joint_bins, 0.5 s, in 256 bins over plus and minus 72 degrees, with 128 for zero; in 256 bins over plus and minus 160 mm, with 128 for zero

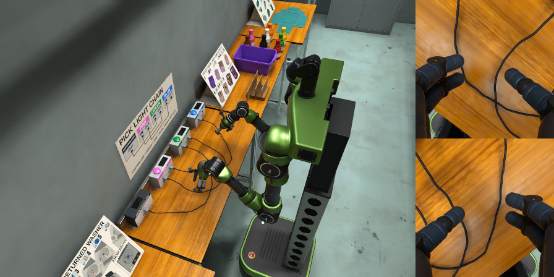R joints -2 -6 137 20 -89 123, 481 -205 149, 36 -23 -90, -54 -84 0, 45, tips 0 -32 146, 12 31 147, -12 31 147. L joints -2 -8 139 18 -88 125, 468 211 150, 34 25 -91, 59 -81 0, 45, tips 0 31 145, 12 -31 147, -12 -31 146. Torso joints 688. Base. Camera -40 1027 1498, 31 -61 -73, -92 -40 -6

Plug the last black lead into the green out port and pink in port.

done
